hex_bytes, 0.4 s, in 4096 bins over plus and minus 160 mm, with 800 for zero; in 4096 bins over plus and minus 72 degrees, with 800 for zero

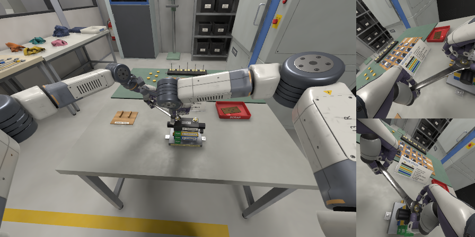R -7 408 439, -3 100 0, 40 1 92, 21, tips 16 22 108, 17 71 108, 6 45 63, -10 43 56, -22 42 51. L -125 405 530, 12 98 -12, -62 -2 -79, 0, tips 12 -40 123, 18 -46 121, 7 -45 62, -11 -44 56, -22 -41 51. Base. Head -2 43. Camera 532, 0 68 73, 100 0 0

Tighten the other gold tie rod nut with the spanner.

8008118007EF80B985F028008008008008008008008008008008008008008008008376297F77BB7F6978FFF800800800800800800800800800800800800800800800800800800800800
